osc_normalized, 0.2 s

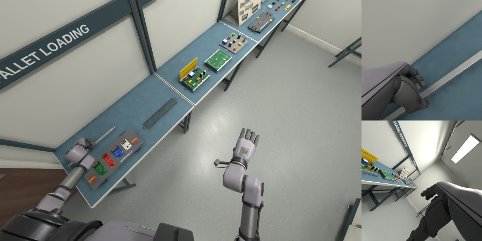R 418 -251 267, 50 -33 -80, 83 -10 56, 96, tips 15 -12 123, 26 105 124, 5 106 125, -16 106 122, -40 102 103. L 240 641 25, 0 0 -100, -51 -86 0, 27, tips 15 -26 124, 22 -68 125, 5 -68 125, -11 -40 66, -27 -37 60. Base. Camera 215 12 913, 35 8 -93, 22 -98 0

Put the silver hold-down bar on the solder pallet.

[0.000, 0.000, 0.000, 0.000, 0.000, 0.000, -1.00, 0.000, 0.000, 0.000, 0.000, 0.000, 0.000, 0.000, 0.000, 0.000, 0.000, 0.000, 0.000, 0.000, 0.000, 0.000, 0.001, -0.005, -0.039, 0.000, 0.000, 0.000, 0.61, 0.000, 0.000, 0.000, -0.001, 0.009, 0.000, 0.000, 0.013, 0.000, 0.000, 0.000, 0.000, 0.000, 0.000, 0.000, 0.000, 0.000, 0.000]
